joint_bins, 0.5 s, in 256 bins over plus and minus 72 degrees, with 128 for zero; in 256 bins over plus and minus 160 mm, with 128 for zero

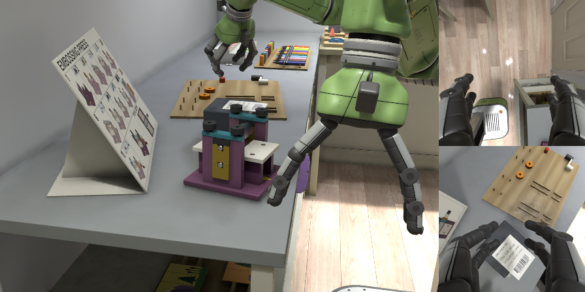R joints -33 -6 95 23 91 144 -78, 517 -65 969, 23 -44 -86, -76 -64 12, 44, tips 18 -30 146, 18 30 146, -18 30 147, -18 -30 146. L joints 69 -18 95 45 128 138 -125, 246 628 969, 9 23 -97, 99 -7 7, 126, tips 18 74 147, 18 -74 147, -18 -74 147, -18 74 147. Torso joints 659. Base. Camera 276 1134 1229, 20 -91 -36, -98 -22 0

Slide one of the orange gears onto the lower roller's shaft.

145 124 111 145 131 98 144 90 128 128 128 128 128 128 128 128 128 128 128 128 128 128 128 128 128 128 128 255 128 128 128 128 128 128 128 128 128 128 128 128 128 128 128 128
